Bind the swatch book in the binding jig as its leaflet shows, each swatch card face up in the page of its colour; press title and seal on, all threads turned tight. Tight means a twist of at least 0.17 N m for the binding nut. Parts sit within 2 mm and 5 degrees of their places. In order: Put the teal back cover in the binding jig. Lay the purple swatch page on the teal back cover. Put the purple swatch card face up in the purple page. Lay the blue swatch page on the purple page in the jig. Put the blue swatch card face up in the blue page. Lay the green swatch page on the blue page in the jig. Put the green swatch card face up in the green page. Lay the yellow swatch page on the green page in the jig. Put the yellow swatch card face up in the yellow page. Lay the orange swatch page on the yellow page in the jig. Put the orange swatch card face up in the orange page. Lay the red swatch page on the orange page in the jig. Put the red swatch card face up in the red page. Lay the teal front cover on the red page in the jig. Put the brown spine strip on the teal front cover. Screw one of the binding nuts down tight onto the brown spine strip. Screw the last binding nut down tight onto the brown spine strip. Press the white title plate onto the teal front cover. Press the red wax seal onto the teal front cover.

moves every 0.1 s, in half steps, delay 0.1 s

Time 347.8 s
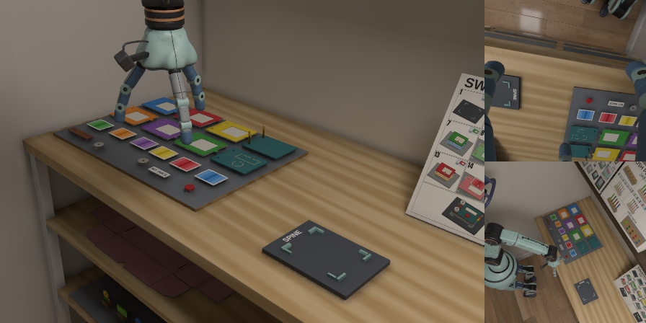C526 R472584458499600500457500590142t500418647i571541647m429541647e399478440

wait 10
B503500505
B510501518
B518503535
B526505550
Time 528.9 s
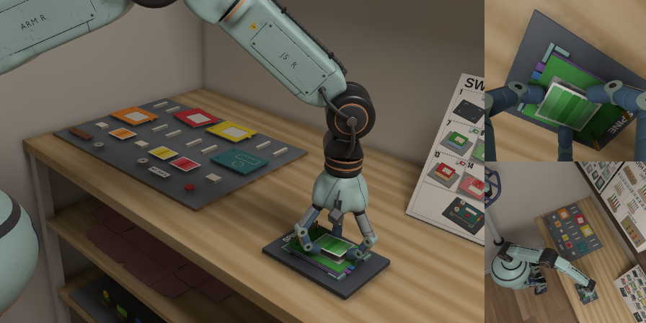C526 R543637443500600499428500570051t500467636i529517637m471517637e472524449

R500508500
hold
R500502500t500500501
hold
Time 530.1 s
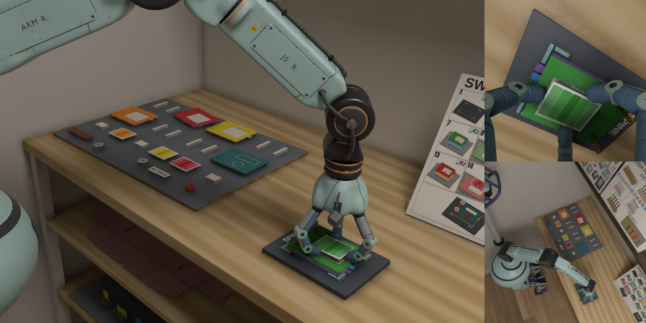C526 R543638443500600499428500570053t500466638i530517637m470517637e472525449

Rm498502504
Ri502502503m498502503
Ri503502502m497502502
Ri503502502m497502502
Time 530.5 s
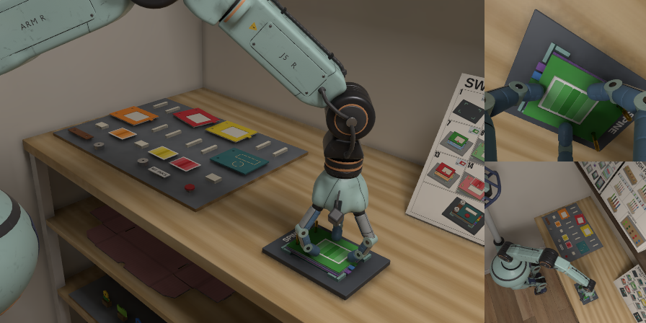C526 R543637443500600499428500570055t500464641i531518640m470518640e472525449

Rt500498500i503502502m496502502
Ri504502502
R498506499i504502503m495503503
R498500499i505502503
R500492500t500500501m495503503
R500486500i504502501m496502501
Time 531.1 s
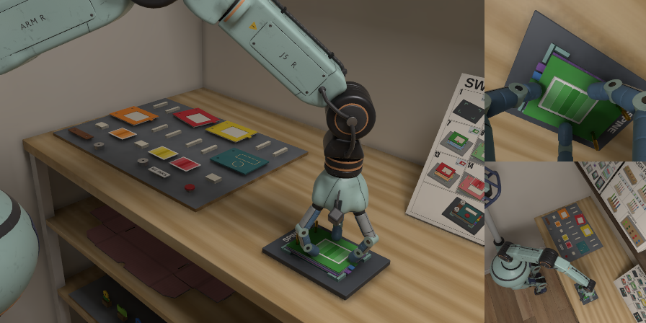C526 R543636443500600500428500570059t500462641i532518642m468519642e472524449

R500484500t500499501i500500499m500500499
R500486500t500499500i499500498m501499498
R500492500
hold
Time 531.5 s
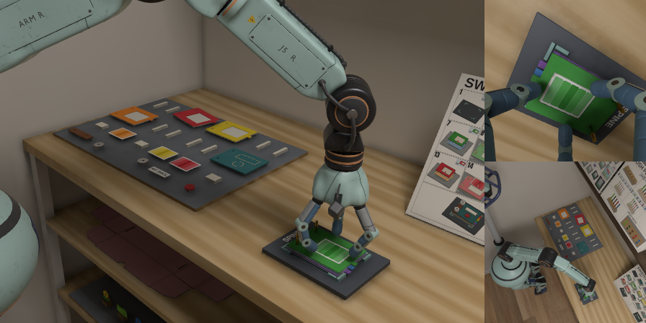C526 R543633443500600499428500570063t500461642i535519642m466520642e471522449

Rm500500499
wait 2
R499482502t500503495i496498495m503498495
R498466508t500504498i496498499m504498499
R488466528500504500500t500511497i486492496m514492496
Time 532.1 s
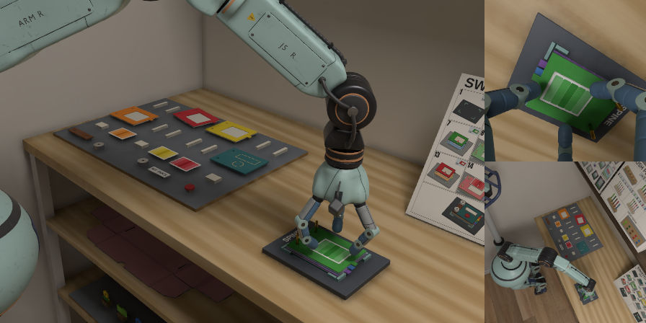C526 R543632443500600499428500570061t500462641i533519641m467519640e470521449

R479474554500506500500t500501498i499500498m501500498
R470486579500508500500t500503500i494496497m506496497
R463496591502510501500t500494501i506503498m494503499
R459500597502510501500t500499500i502501500m498501500
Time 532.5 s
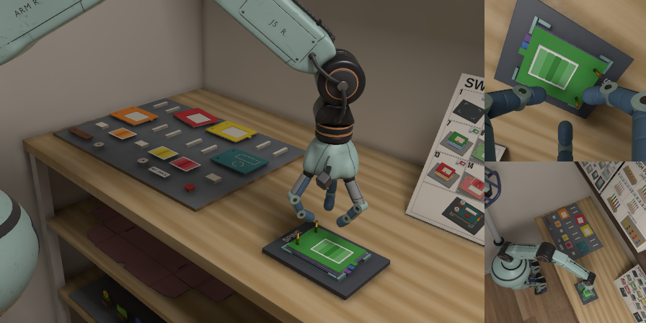C526 R538626454500600499431501573047t500467637i526515637m474515637e466515455

R459500597502512499500t500498498i505503500m495503500
R461502597502512499500
R461502597502510501500t500499499
R461502597502510501500t500500499
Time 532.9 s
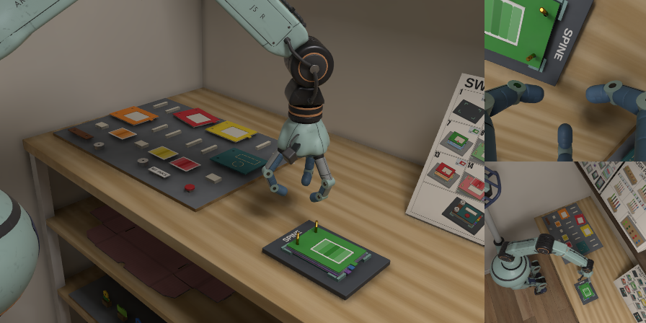C526 R529626475501600500438501578053t500465637i530517637m470517636e461510465

R459502597502510501500
R461504597502512499500t500499500
R461506597502512499500t500499501
R459506597502510501500
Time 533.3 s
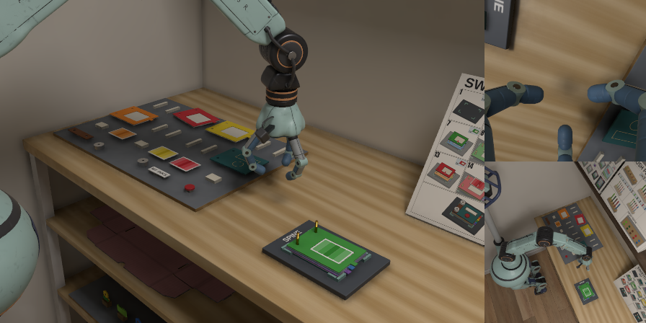C526 R520627497502600501445500583055t500465636i531518637m469518636e456508475

R462506595504510501500
R461508597504510499500
R461510597502510499500
R459510597502512501500
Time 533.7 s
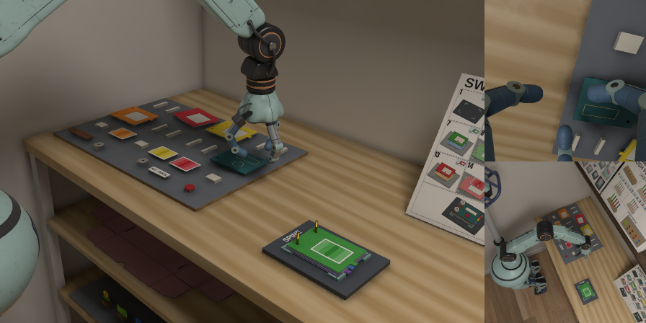C526 R511628518502600502452499587055t500464637i531518637m469518636e452509485

R459510597502512501500
R462510595502510499500
R462508595502510499500
R460510595502510501500
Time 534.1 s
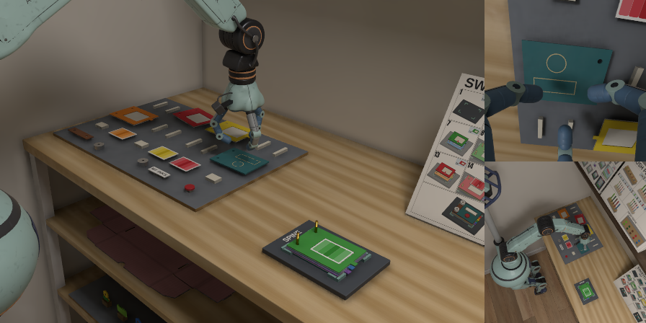C526 R503630539503600502459499591055t500464637i531518637m469518636e447513496

R460508595504510501500
R464508588504510499500
R470508573502508499500
R477506556502506499500
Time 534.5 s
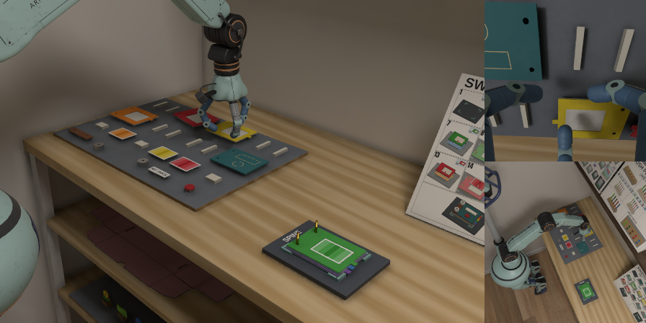C526 R494632560504600503467498594055t500464637i531518637m469518636e443519505

R485504541502506501500
R492500523
hold
R500500500
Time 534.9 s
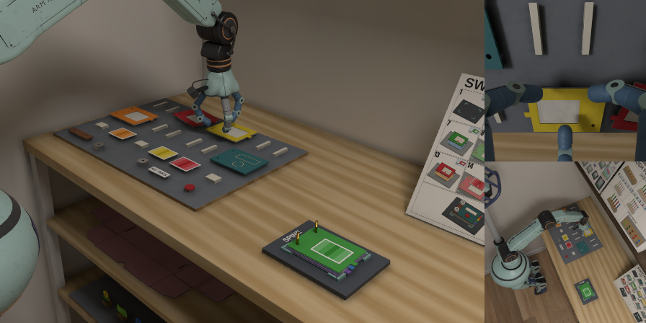C526 R490633569504600503471498596055t500464637i531518637m469518636e441523510

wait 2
Rm496502504
Rm492505504
Rm491505503
Rm491506503
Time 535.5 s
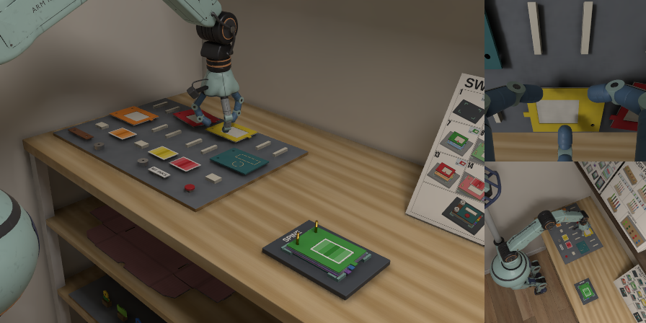C526 R490633569504600504471498596058t500465637i531518637m466520639e441523510

Rm492505503
hold
Rm494503502
Rm494503502
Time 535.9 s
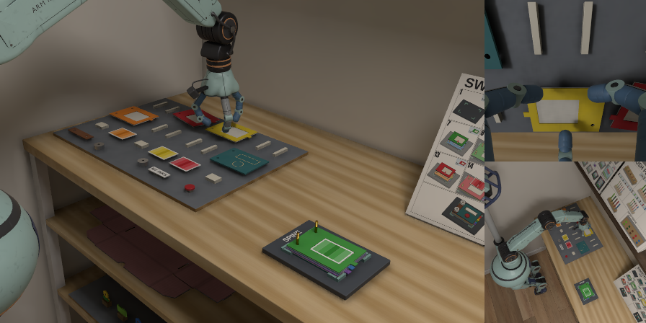C526 R490633569504600504470498596065t500465637i531518637m456526643e441523510

Rm494503502
Rm494503502
Rm494503501
Rm494503501
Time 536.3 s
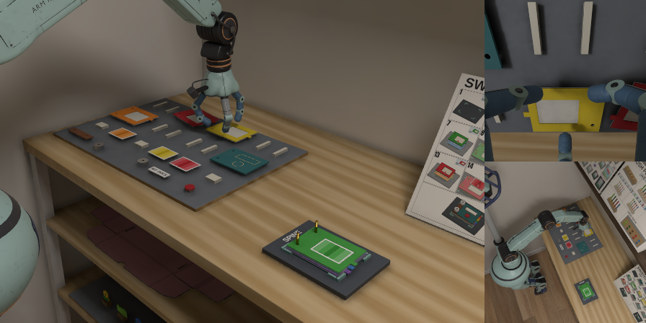C526 R490633569504600504470498596071t500465637i531518637m449529645e441523510

Rm494504501
Rm495503501
Rm495503501
Rm495503500
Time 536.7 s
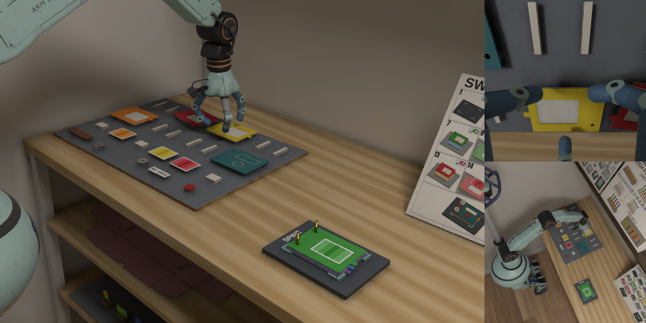C526 R490633569504600504470498596076t500465637i531518637m442533646e441523510

Rm494504500
Rm494504500
Rm494504499
Rm494503499
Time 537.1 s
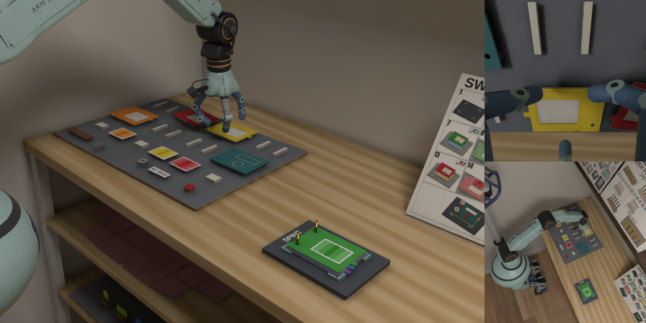C526 R490633569504600504470498596082t500464637i531518637m434538646e441523510

Rm494503499
Rm494503499
Rm494503498
Rm495503498
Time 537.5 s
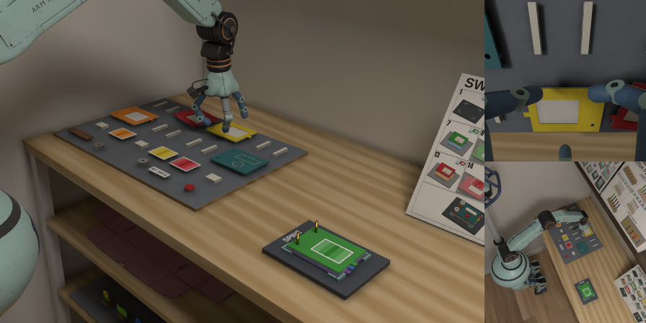C526 R490633569504600504470498596088t500464637i531518637m427542645e441523510

hold
hold
R499516502
R499530502501498498500
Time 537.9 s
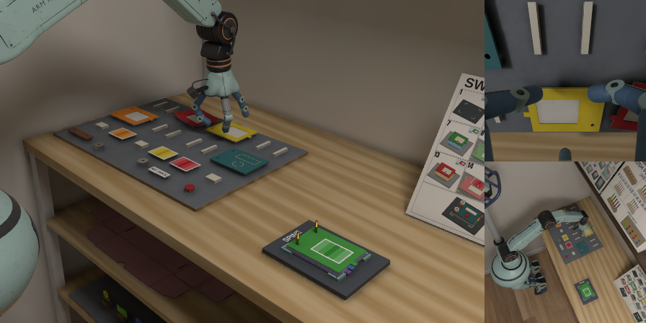C526 R490633569504600504471497596091t500464637i531518637m423544643e441523510

R499534502
R499528502
R500520500
R500510500
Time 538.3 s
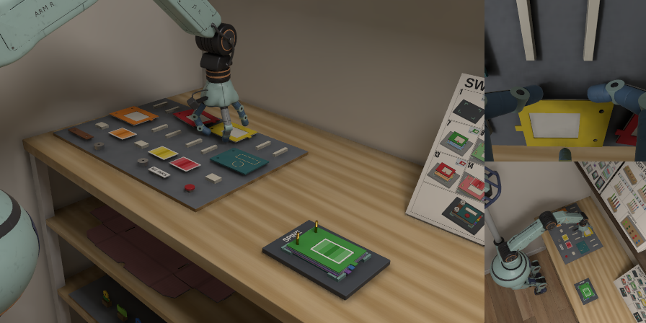C526 R490640569505600504470498595091t500464637i531518637m423544643e442527512

R500504500
R500502500
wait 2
Rm507496502
hold
Rm507496502
